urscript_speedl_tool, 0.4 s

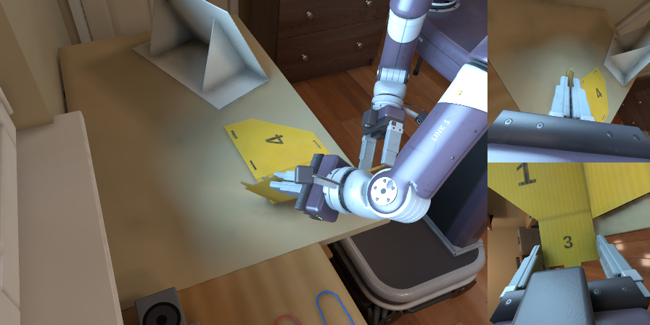R 293 679 635, -25 48 -84, -23 81 54, 86. L 65 556 474, -62 54 56, 37 -43 82, 6. Base. Camera 729, 0 73 68, 100 0 0

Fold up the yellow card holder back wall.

speedl(in_tool([0.000, 0.000, 0.000, 0.00, 0.00, 0.00]), a=5) # right
rq_move(37) # right
speedl(in_tool([-0.021, 0.076, -0.010, -0.74, 0.01, 1.42]), a=5) # left
rq_move(255) # left
set_base([0.000, 0.000, 0.000])
